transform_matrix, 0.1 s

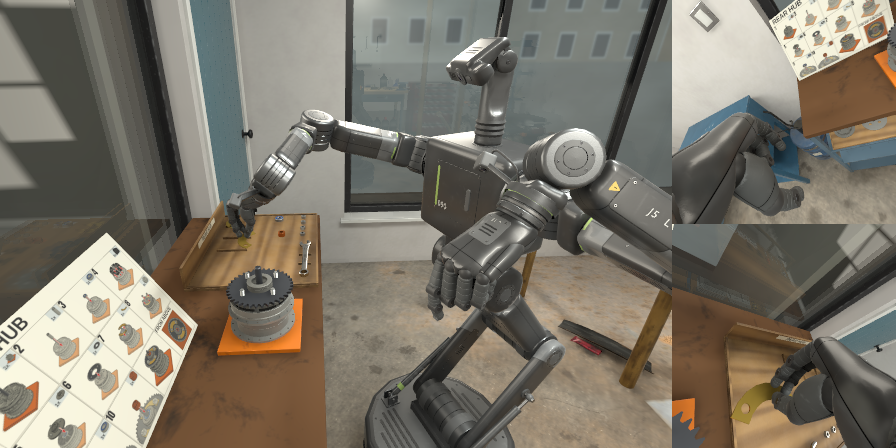R 567 -203 193, -2 -18 -98, 55 -82 14, 1, tips 15 37 124, 24 54 126, 6 51 124, -10 43 56, -22 42 51. L 360 359 300, 0 -1 -100, -100 1 0, 33, tips 15 -14 124, 15 -80 125, 6 -43 74, -10 -40 66, -21 -39 60. Base. Camera 672 671 617, -35 -83 -43, -92 39 0
right matrix: 0.834 0.551 -0.016 0.567 0.540 -0.822 -0.180 -0.203 -0.113 0.141 -0.984 0.193; gripper: 0.001; thumb: 0.015 0.037 0.124; index: 0.024 0.054 0.126; middle: 0.006 0.051 0.124; ring: -0.010 0.043 0.056; little: -0.022 0.042 0.051
left matrix: -0.006 -1.000 0.000 0.360 -1.000 0.006 -0.007 0.359 0.007 0.000 -1.000 0.300; gripper: 0.033; thumb: 0.015 -0.014 0.124; index: 0.015 -0.080 0.125; middle: 0.006 -0.043 0.074; ring: -0.010 -0.040 0.066; little: -0.021 -0.039 0.060
base: 0.000 0.000 0.000

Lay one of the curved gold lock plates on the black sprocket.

right matrix: 0.836 0.549 -0.009 0.584 0.539 -0.823 -0.176 -0.139 -0.104 0.142 -0.984 0.199; gripper: 0.000; thumb: 0.016 0.042 0.122; index: 0.023 0.050 0.125; ring: -0.011 0.043 0.056; little: -0.021 0.041 0.052
left matrix: -0.008 -1.000 0.001 0.361 -1.000 0.008 -0.008 0.360 0.008 -0.001 -1.000 0.300; thumb: 0.014 -0.013 0.124; middle: 0.007 -0.043 0.074
